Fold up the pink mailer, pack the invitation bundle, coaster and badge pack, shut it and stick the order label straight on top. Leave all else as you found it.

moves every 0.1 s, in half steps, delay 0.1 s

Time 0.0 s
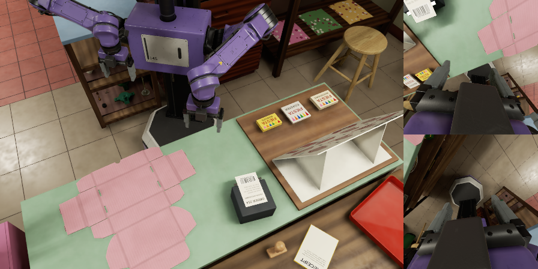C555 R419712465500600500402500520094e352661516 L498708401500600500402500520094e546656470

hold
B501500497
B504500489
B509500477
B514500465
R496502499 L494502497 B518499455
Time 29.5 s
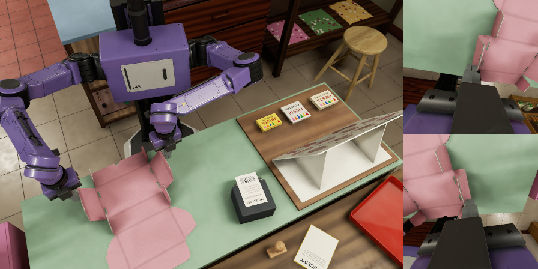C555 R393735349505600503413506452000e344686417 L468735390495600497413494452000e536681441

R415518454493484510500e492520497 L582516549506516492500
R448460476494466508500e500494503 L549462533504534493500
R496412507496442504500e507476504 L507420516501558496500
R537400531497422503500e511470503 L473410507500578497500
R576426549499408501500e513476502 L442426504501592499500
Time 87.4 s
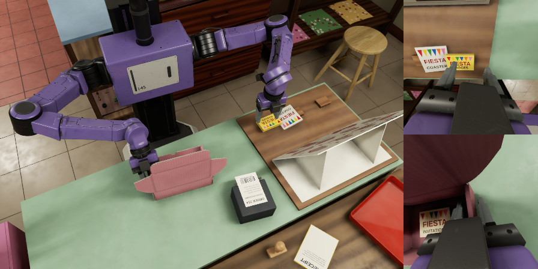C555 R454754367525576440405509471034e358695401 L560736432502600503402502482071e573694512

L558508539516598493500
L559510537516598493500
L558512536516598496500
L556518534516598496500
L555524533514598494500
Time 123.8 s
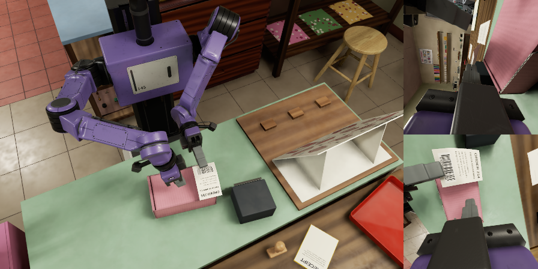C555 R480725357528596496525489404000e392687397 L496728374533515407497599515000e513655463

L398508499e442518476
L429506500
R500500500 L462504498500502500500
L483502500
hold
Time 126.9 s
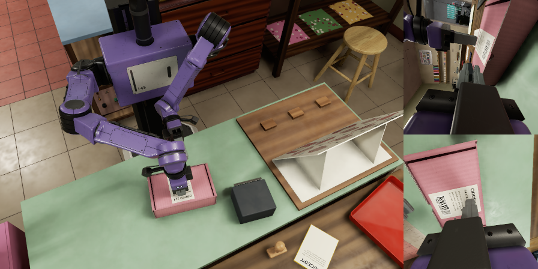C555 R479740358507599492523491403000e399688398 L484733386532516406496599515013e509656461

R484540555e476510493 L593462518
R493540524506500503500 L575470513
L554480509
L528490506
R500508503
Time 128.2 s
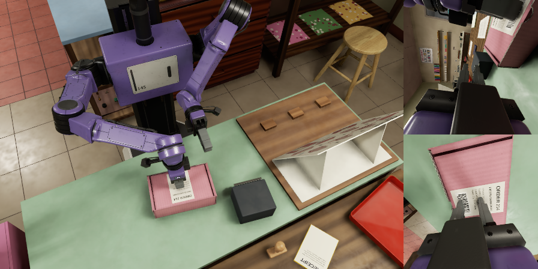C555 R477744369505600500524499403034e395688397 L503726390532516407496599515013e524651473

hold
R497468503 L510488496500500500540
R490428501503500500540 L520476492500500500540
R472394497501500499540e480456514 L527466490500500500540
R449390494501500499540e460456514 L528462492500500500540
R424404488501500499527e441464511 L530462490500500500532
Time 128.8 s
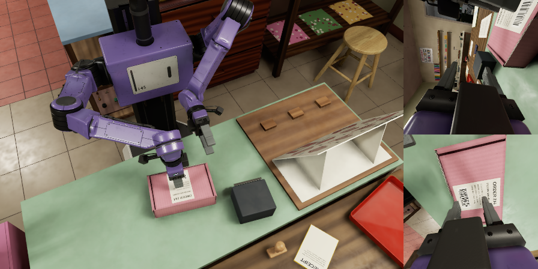C555 R475736369505600501524500403067e394684398 L505723388532516407496599515062e527650477

R405418484e428468512 L528464489
R395428482e421476514 L524472490
R397434484e424478516 L517480494
R415448488e441484514
R441464491e460490511
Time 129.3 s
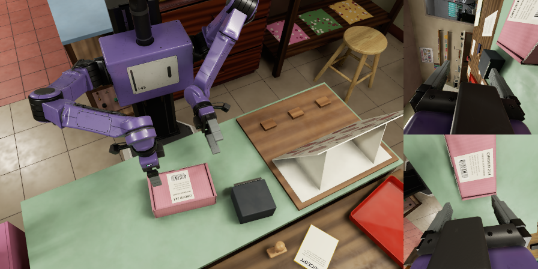C555 R457718366506600501524500403094e379678401 L511716386532516407496599515094e531648484

R468482496
hold
R496498499
hold
hold
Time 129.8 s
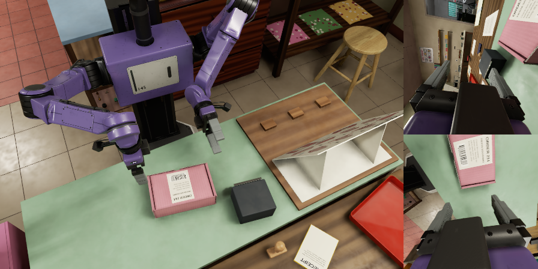C555 R449713365505600501524500403094e374677403 L511716386532516407496599515094e531648484

L500500500
hold
hold
hold
hold
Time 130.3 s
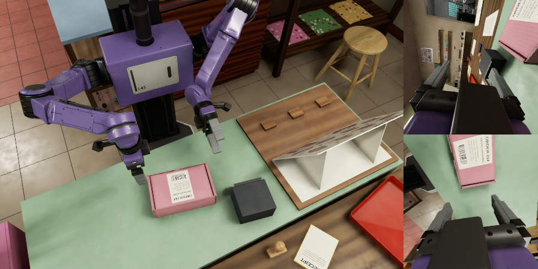C555 R449713365505600501524500403094e374677403 L511716386532516407496599515094e531648484

hold
hold
hold
hold
hold
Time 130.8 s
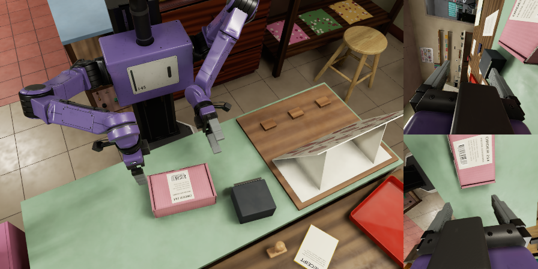C555 R449713365505600501524500403094e374677403 L511716386532516407496599515094e531648484

done
